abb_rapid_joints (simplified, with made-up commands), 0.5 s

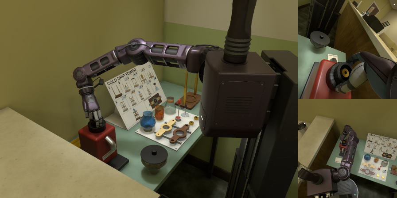R joints 91 31 -129 47 154 -81 -122, 530 -211 248, 0 0 -100, -50 87 0, 65, tips 12 0 105, 20 78 105, 5 78 106, -9 34 55, -18 33 50. Torso joints 771. Base. Camera 245 653 860, 6 -86 -50, -100 -6 0
MoveAbsJ [91.3,30.8,-129.1,47.3,153.9,-80.7,-122.0], v10, fine, tool0;
g_MoveTo 64.8;
Set_thumb [12.3,0.4,104.7];
Set_index [19.7,77.7,105.5];
Set_middle [5.4,78.0,105.7];
Set_ring [-8.6,33.9,55.4];
Set_little [-18.1,32.8,50.3];
Set_torso [770.7];
Set_base [0.0,0.0,0.0];

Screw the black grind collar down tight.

MoveAbsJ [92.4,29.9,-132.7,46.9,157.1,-80.7,-123.8], v30, fine, tool0;
g_MoveTo 62.6;
Set_thumb [12.3,2.5,104.7];
Set_index [19.7,75.6,105.5];
Set_middle [5.4,75.9,105.7];
Set_ring [-8.6,33.9,55.6];
Set_little [-17.9,33.0,49.7];
Set_base [0.1,0.0,0.0];
